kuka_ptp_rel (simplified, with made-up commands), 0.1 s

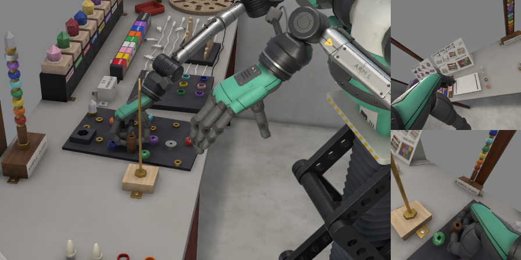R joints 47 62 -70 94 53 -29 52, 530 -249 825, 3 36 -93, 100 -5 1, 10, tips 17 27 106, 18 62 108, 7 44 74, -10 41 66, -21 39 59. L joints 88 74 -58 127 76 -89 49, 432 250 1174, 0 0 -100, -100 0 0, 96, tips 15 12 123, 21 -106 124, 4 -106 125, -13 -107 122, -28 -104 102. Torso joints 312. Base. Camera 712 1075 1751, -21 -81 -55, -97 23 4

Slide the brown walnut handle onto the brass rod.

R: PTP_REL {A1 0.07, A2 0.07, A3 0.06, A4 0.15, A5 0.05, A6 -0.16, A7 0.02}
R: GRIP(0.0)
R: SET_thumb({thumb_x 0.0, thumb_y 1.9, thumb_z 0.2})
R: SET_index({index_x 0.1, index_y -1.9, index_z 0.2})
